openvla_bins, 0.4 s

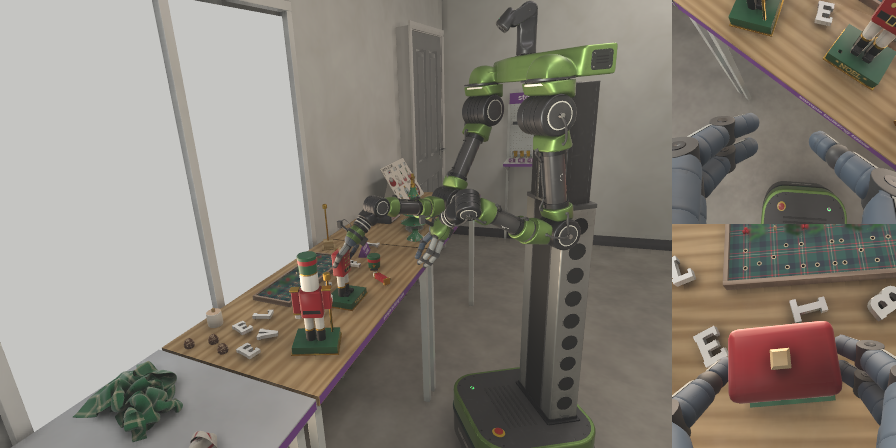R 22 130 1541, -40 77 49, 45 -30 84, 80, tips 0 -49 145, 12 48 146, -12 48 146. L 277 112 1361, -49 84 21, -8 -29 95, 42, tips 0 30 145, 12 -29 147, -12 -29 147. Base. Camera 1597, -9 -95 -30

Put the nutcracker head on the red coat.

134 115 120 128 128 128 167 128 128 128 128 128 128 128 128 128 115 120 111 126 115 116 122 128 139 129 128 118 128 128 118 128 128 128 128
